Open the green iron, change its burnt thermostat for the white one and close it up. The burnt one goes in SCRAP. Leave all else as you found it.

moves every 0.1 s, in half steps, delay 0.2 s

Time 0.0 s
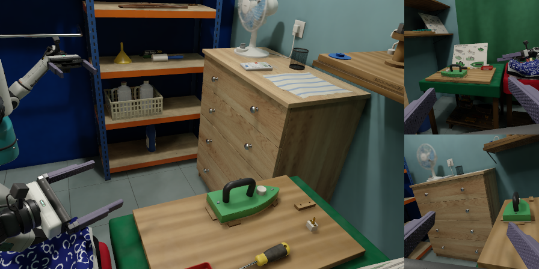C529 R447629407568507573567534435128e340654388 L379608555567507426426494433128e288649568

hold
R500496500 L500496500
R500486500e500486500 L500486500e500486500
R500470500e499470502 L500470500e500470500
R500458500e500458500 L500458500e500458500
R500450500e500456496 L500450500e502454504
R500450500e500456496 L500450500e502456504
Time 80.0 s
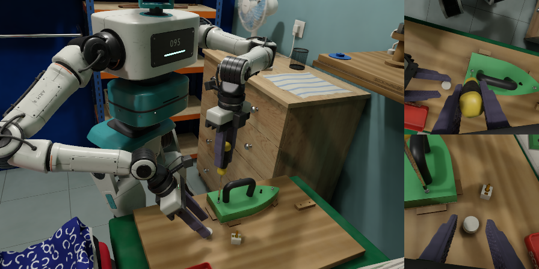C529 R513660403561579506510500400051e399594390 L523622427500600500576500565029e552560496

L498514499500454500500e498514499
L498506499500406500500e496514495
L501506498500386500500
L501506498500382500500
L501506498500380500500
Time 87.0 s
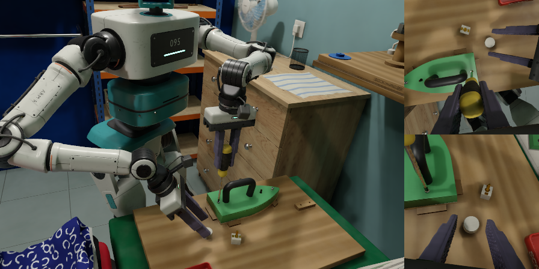C529 R513660403561579506510500400051e399594390 L523624427499600500412500452029e551565496

L501506503500380500500
L501506503500380500500e499520502
L500506500500382500500
L500504500501390498500
L500496500501430498500
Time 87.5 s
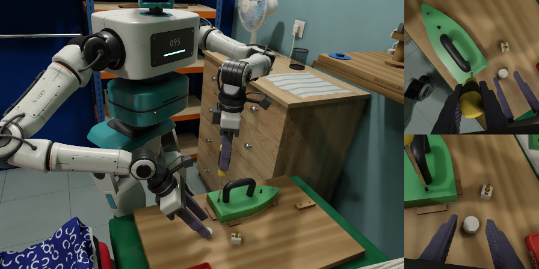C529 R513660403561579506510500400051e399594390 L523624427500600500504500400029e551568496

L500486500500482500500
L500486500500544500500
L500494500500594500500
L501500498500614500500
L501500498500616500500
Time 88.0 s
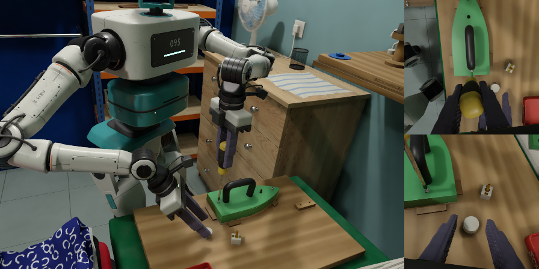C529 R513660403561579506510500400051e399594390 L523622427500600500540500409029e551568496

L501498498500616500500
L500498500500616500500
L498500499499618502500
L498500499499618502500
L501500498500618500500
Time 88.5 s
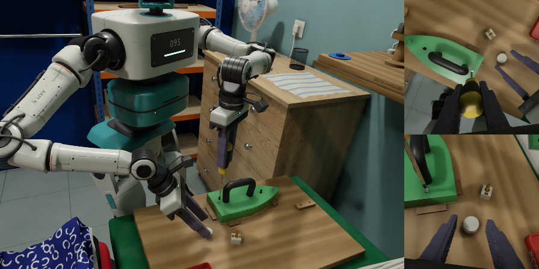C529 R513660403561579506510500400051e399594390 L523622427500600500438501422029e551564496

L500500500500618500500
L498498499500616500500
L498498499500616500500
L498500499500618500500e498504499
L500500500500618500500
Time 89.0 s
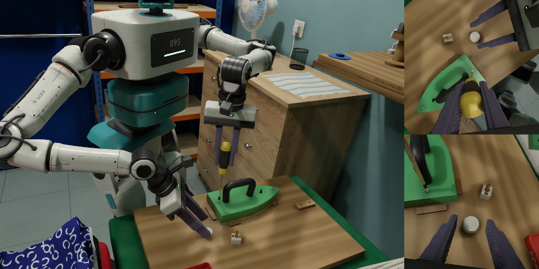C529 R513660403561579506510500400051e399594390 L523622427500600500402500521029e551562496

L499500502502618501500
L499500502502616501500
L497500501500616500500
L500500500500618500500
L502498501500618500500
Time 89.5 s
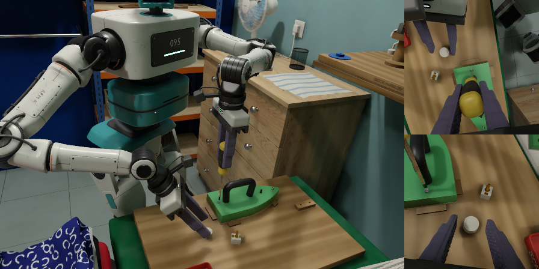C529 R513660403561579506510500400051e399594390 L523622427500600501476499597029e551562496

L499498502500618500500
L499500502500618500500
L502502501502608501500
L502510501502568501500
L500518500500516500500
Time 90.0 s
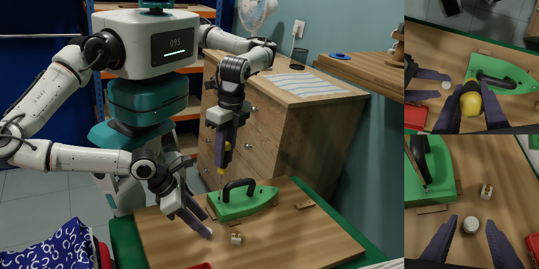C529 R513660403561579506510500400051e399594390 L523622427500600500576500565029e552560496

L498514499498454499500
L500506500500406500500
L501506498500386500500e498514499
L501506498500382500500
L501506498500380500500
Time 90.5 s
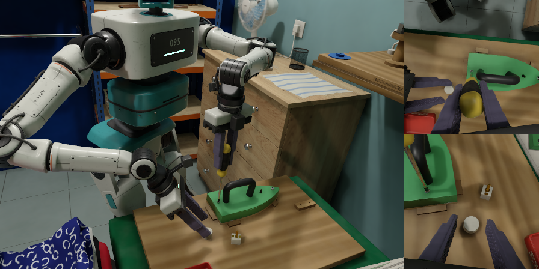C529 R513660403561579506510500400051e399594390 L523624427500600500573500569029e552561496

L503506499500380500500
L503506499500380500500
L503506499501380498500
L503506499501380498500
L502506501501380498500
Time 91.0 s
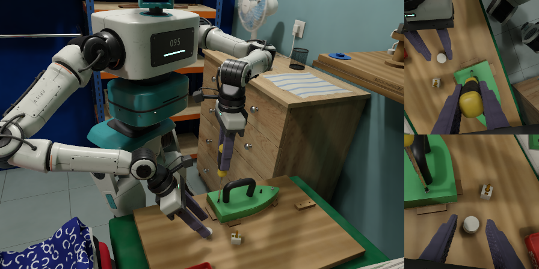C529 R513660403561579506510500400051e399594390 L523624427499600500471500596029e551563496

L502506501499380497500
L502506501501382498500e499514502
L503506502500382500500
L503506502500380500500
L502506501501380498500
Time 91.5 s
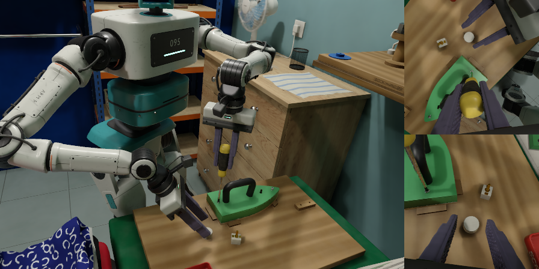C529 R513660403561579506510500400051e399594390 L523624427500600500401500517029e551564496

L502506501501380498500
L501506503501380498500
L501506503500380500500e499518502
L501504503500382500500
L502504501501382498500
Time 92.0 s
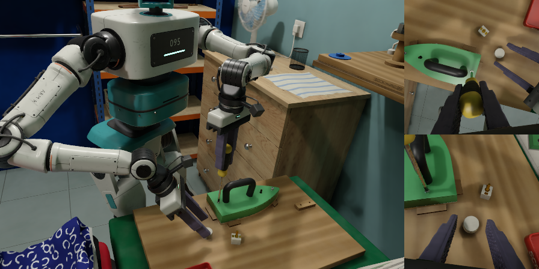C529 R513660403561579506510500400051e399594390 L523624427500600500441500419029e551566496

L500504500501380498500
L499504502500388500500
L501504503500430500500
L502504501500474500500
hold
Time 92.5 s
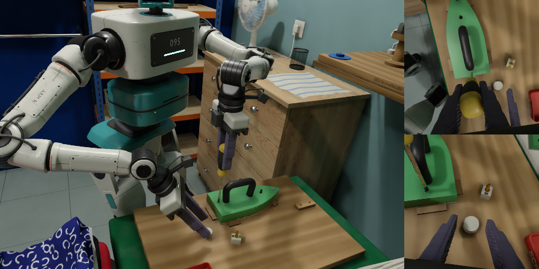C529 R513660403561579506510500400051e399594390 L523624427500600500544500410029e550570496

hold
L500494500
L500486500500506500500e502480497
L500486500500548500500e506468499
L503494499500592500500e502478497
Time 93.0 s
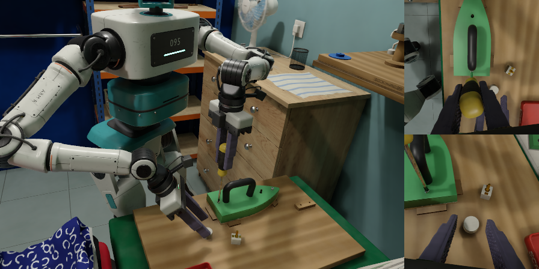C529 R513660403561579506510500400051e399594390 L523624427500600500554500416029e550570496

L501498498500612500500
L500500500500618500500
L500500500500618500500
L501500498500616500500
L499500497499616502500
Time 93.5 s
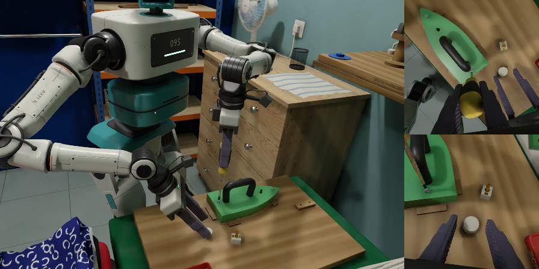C529 R513660403561579506510500400051e399594390 L523622427500600500477500403029e551565496

L498498499499618502500
L500498500500618500500
L500500500500618500500
L498500499500618500500
L498500499500618500500
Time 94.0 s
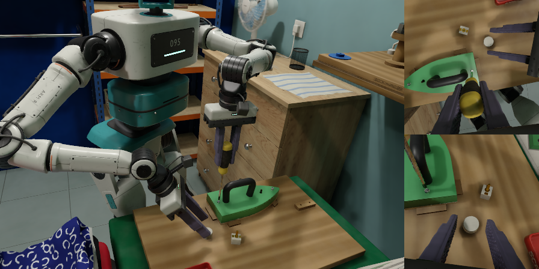C529 R513660403561579506510500400051e399594390 L523622427500600500403500477029e551562496

L498500499500616500500
L500500500500616500500
L499498502500618500500
L499498502502618501500
L500500500502618501500
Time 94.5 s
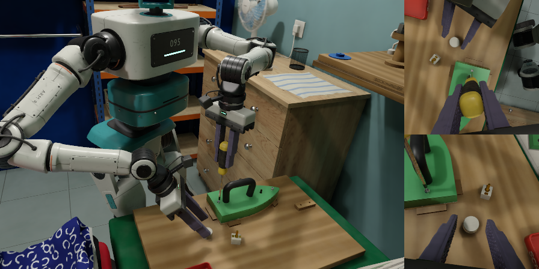C529 R513660403561579506510500400051e399594390 L523622427500600500436500577029e551561496

L500500500500618500500e500504500
L499500502500616500500
L499500502500616500500
L500500500500618500500
L502502501500610500500
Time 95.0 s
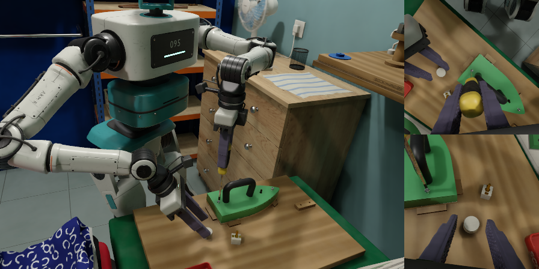C529 R513660403561579506510500400051e398594390 L523622427500600500541500591029e552561496

L502510501500568500500
L500516500500516500500
L500512500500454500500
L500506500500406500500
L501504498500386500500
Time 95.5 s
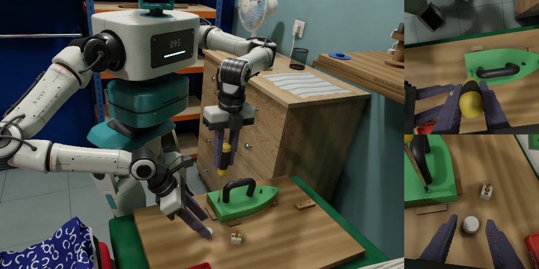C529 R513660403561579506510500400051e398594390 L523624427500600500591500541029e552561496

L501504498500382500500
L501504498501380498500
L501504498501380498500e497510498
L503504499500382500500
L503504499498382499500
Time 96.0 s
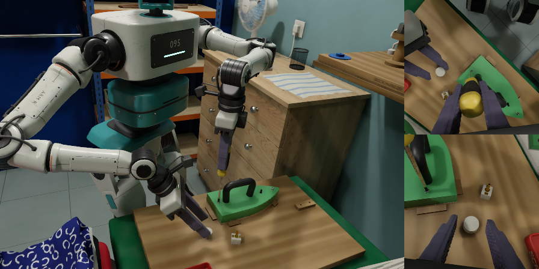C529 R513660403561579506510500400051e398594390 L523624427500600500515500599029e551561496

L502504501501380498500
L503504499501380498500
L502504501501382498500
L502504501501382498500e499514502
L502504501501380498500
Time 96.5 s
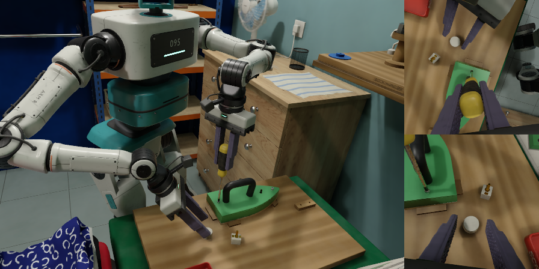C529 R513660403561579506510500400051e399594390 L523624427499600500418499557029e551563496

L502504501501380498500
L502504501501380498500
L501504503501382498500
L501504503501382498500
L501504503501380498500
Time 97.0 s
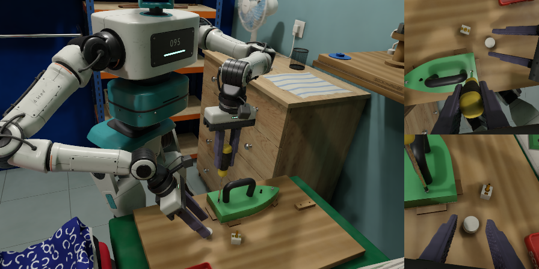C529 R513660403561579506510500400051e399594390 L523624427500600500412500452029e551565496

L501504503500380500500
L501504503500382500500
L500504500501382498500e496516500
L500502500501388498500
L500494500500430500500
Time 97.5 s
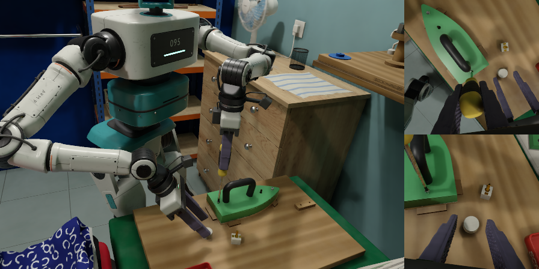C529 R513660403561579506510500400051e399594390 L523624427500600500504500400029e551567496

L502484501500482500500
L502486501500544500500
L500494500500592500500
L501500498500614500500
L501500498500618500500
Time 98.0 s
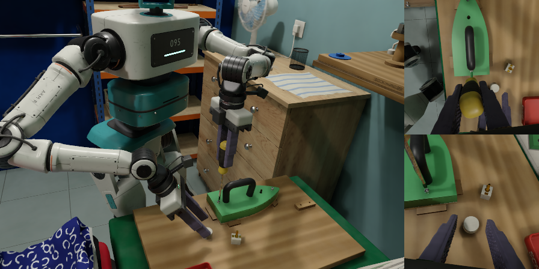C529 R513660403561579506510500400051e399594390 L523622427500600500540500409029e551567496

L498498499500618500500
L498498499500616500500
L498500499499616502500
L501500498499618502500
L501500498500618500500
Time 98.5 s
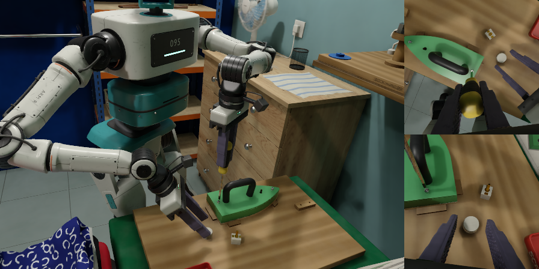C529 R513660403561579506510500400051e399594390 L523621427500600500437501422029e551564496

L500498500500616500500
L498498499500618500500e498504499
L498500499500618500500
L497500501500616500500
L500500500500616500500
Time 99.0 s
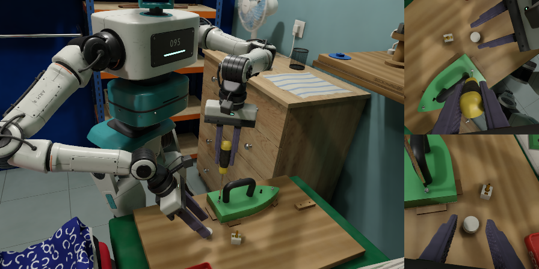C529 R513660403561579506510500400051e399594390 L523621427500600500402500521029e551563496

L499500502500618500500
L499500502502618501500
L499500502502618501500
L500500500500618500500
L500498500500618500500
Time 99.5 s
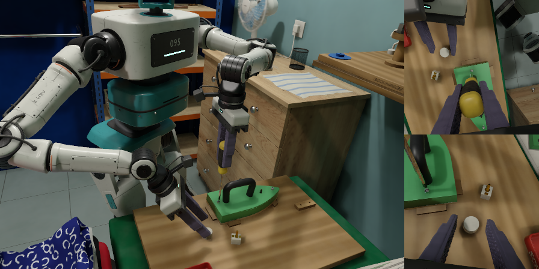C529 R513660403561579506510500400051e399594390 L523622427500600500476500597029e551561496

L499498502500616500500
L499500502500616500500
L502500501500610500500
L502500501502568501500
L500500500500524500500
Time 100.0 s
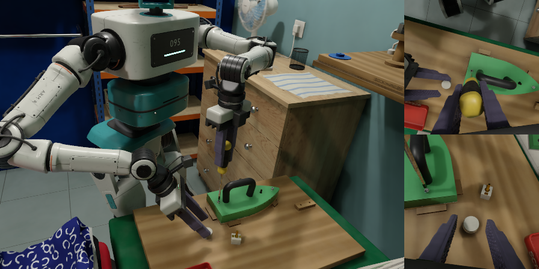C529 R513660403561579506510500400051e399594390 L523622427500600500576500565029e552560496

hold
hold
L500510500
L500520500500492500500
L500516500500450500500
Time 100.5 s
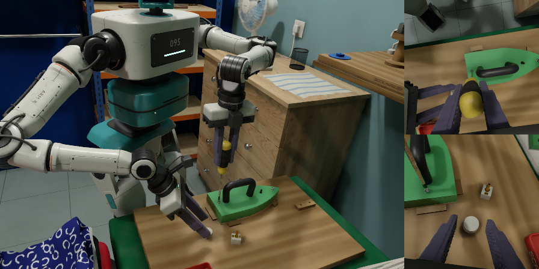C529 R513660403561579506510500400051e399594390 L523622427500600500592500539029e552560496

L501506498500406500500
L501506498500386500500e498512499
L501506498500382500500
L501506498500382500500
L501506498500382500500
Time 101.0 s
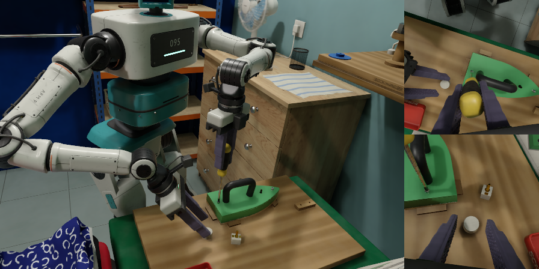C529 R513660403561579506510500400051e399594390 L523624427500600500556500583029e551562496

L500506500498382499500
L502506501498380499500
L503506499500380500500
L503506499500382500500e498514499
L503506499501382498500
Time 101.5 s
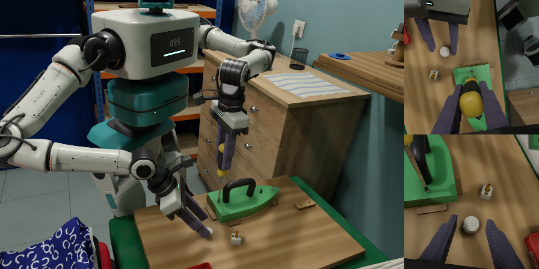C529 R513660403561579506510500400051e399594390 L523624427500600500451500587029e551563496

L502506501501380498500
L502506501500380500500
L502506501500382500500
L502506501501382498500
L502506501501382498500e497518501
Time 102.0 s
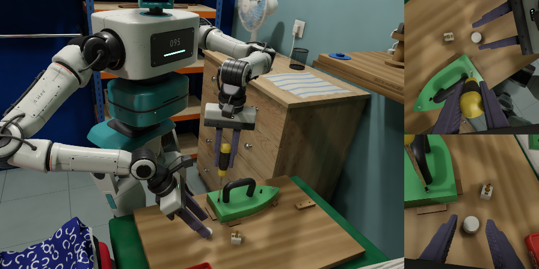C529 R513660403561579506510500400051e399594390 L523624427499600500400499494029e551565496

L502506501501382498500
L502506501500380500500
L501506503500380500500
L499506502501382498500
L500506500501382498500
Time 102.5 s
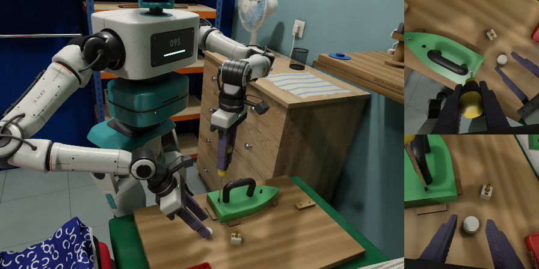C529 R513660403561579506510500400051e399594390 L523624427499600500461500408029e551568496

L500504500500388500500
L502496501500430500500
L500486500500484500500e503482499
L500486500500544500500e506472502
L500494500500592500500
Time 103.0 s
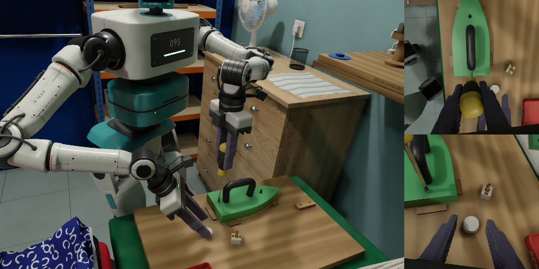C529 R513660403561579506510500400051e399594390 L523623427500600500552500415029e550570496

L500500500500612500500
L501498498500616500500
L501498498500618500500
L498500499500618500500
L498500499500618500500
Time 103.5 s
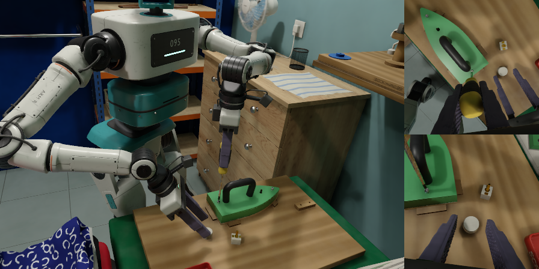C529 R513660403561579506510500400051e399594390 L524622427500600500477500403029e551565496

L498500499499618502500
L498498499499616502500
L500498500500616500500
L500500500500618500500
L498500499500618500500
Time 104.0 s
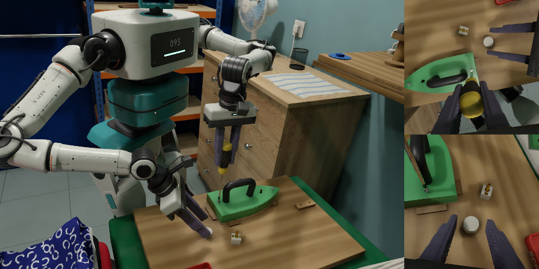C529 R513660403561579506510500400051e399594390 L523622427500600500403500477029e551562496

L500500500500616500500
L500500500500618500500
L499500502500618500500
L499498502500616500500
L499500502500616500500
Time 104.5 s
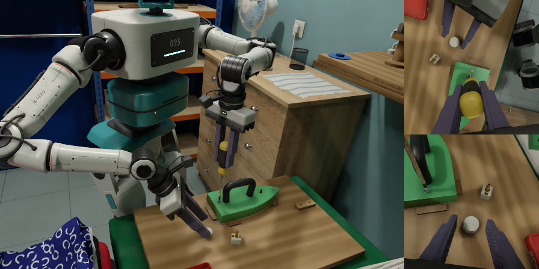C529 R513660403561579506510500400051e399594390 L523622427500600500436500577029e551561496

L500500500502618501500
L500500500502618501500e498502499
L500500500500618500500
L501500503500618500500
L501500503500608500500
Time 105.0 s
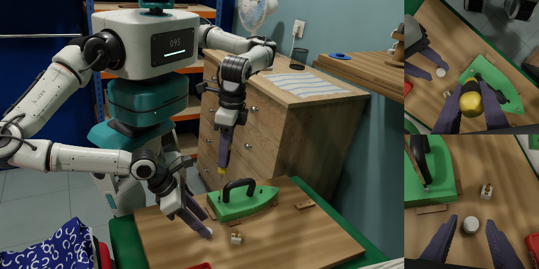C529 R513660403561579506510500400051e399594390 L523622427500600500541500591029e552560496

L500510500500568500500
L500518500500516500500
L500514500500454500500
L500506500500406500500
L501506498501386498500
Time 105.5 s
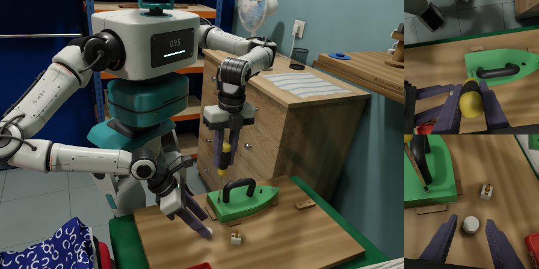C529 R513660403561579506510500400051e398594390 L523623427500600500591500541029e552561496

L501506498501382498500e497510498
L501506498500380500500
L503506499500380500500
L503506499500380500500
L502506501499380497500
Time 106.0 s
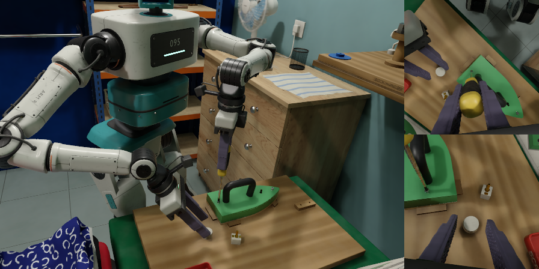C529 R513660403561579506510500400051e399594390 L523623427500600500515500599029e551562496

L502506501499380497500
L503506499500380500500
L503506499500380500500e498514499
L502506501501382498500
L502506501501382498500
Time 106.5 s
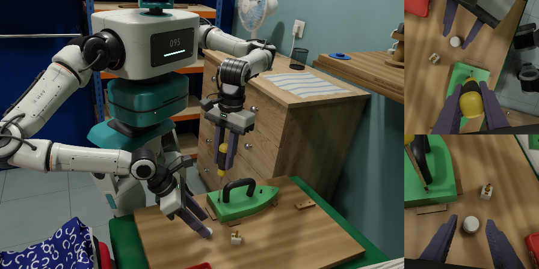C529 R513660403561579506510500400051e399594390 L523623427500600500418500557029e551562496

L502506501500380500500
L502506501500380500500
L502506501501380498500
L501506503501380498500
L501506503500380500500e499520502
